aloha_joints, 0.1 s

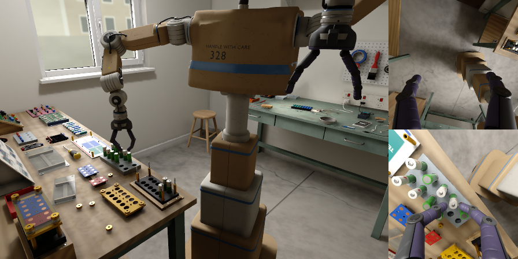R joints 74 69 -123 103 -44 -15 1, 246 -455 880, 0 0 -100, -46 89 0, 23, tips 0 -20 146, 0 19 146. L joints 135 39 -116 108 -84 33 -118, 362 303 1242, 0 0 -100, 0 -100 0, 126, tips 0 75 146, 0 -74 147. Torso joints 666. Base. Camera 1022 276 1371, -84 -40 -36, -43 90 0
[2.349, 0.684, -2.030, 1.880, -1.464, 0.573, -2.052, 1.00, 0.000, 0.075, 0.146, 0.000, -0.074, 0.147, 1.293, 1.210, -2.142, 1.791, -0.763, -0.258, 0.021, 0.18, 0.000, -0.020, 0.146, 0.000, 0.019, 0.146, 0.666, 0.000, 0.000, 0.000]

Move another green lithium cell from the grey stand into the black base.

[2.350, 0.684, -2.030, 1.880, -1.464, 0.573, -2.052, 1.00, 0.000, 0.075, 0.146, 0.000, -0.074, 0.147, 1.255, 1.187, -2.145, 1.757, -0.722, -0.258, 0.011, 0.18, 0.000, -0.020, 0.146, 0.000, 0.019, 0.146, 0.666, 0.000, 0.000, 0.000]
